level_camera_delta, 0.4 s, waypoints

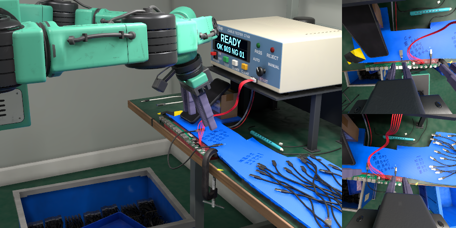R 88 426 1161, 34 93 16, 42 0 -91, 18. L 45 432 1287, 10 99 4, 42 0 -91, 18. Camera 497, 0 33 94, 100 1 0

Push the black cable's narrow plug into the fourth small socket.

R513536520505500489500 L515533498502500497500
